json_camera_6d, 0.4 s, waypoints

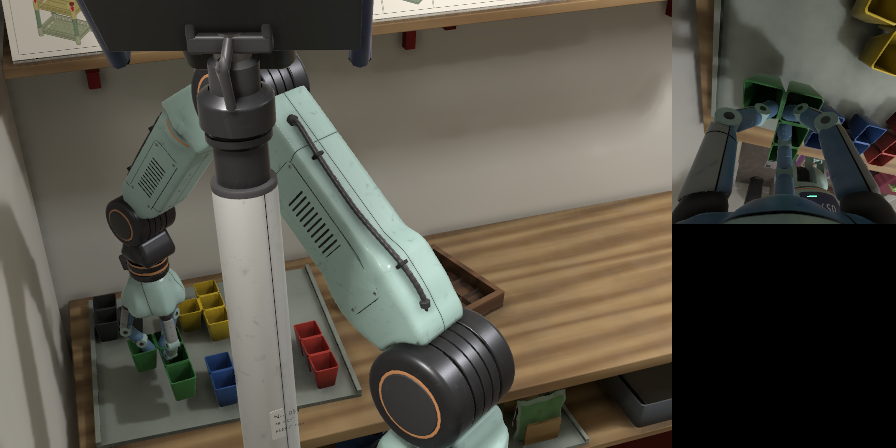R -278 193 1356, 0 83 56, 99 -6 9, 10, tips 0 -16 146, 5 3 145, -14 9 146. Base. Camera 996, -1 -84 -55
{"arm": {"position": [-0.278, 0.193, 1.356], "rotation": [-0.109, -0.558, 0.823, 0.994, -0.058, 0.092], "gripper": 0.010, "thumb": [0.000, -0.016, 0.146], "index": [0.005, 0.003, 0.145], "middle": [-0.014, 0.009, 0.146]}, "base": [0.000, 0.000, 0.000]}

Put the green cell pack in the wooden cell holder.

{"arm": {"position": [-0.222, 0.121, 1.351], "rotation": [-0.133, -0.659, 0.740, 0.986, -0.011, 0.167], "gripper": 0.000, "thumb": [0.000, -0.004, 0.141], "index": [-0.007, -0.005, 0.137], "middle": [0.000, 0.000, 0.138]}, "base": [0.000, 0.000, 0.000]}
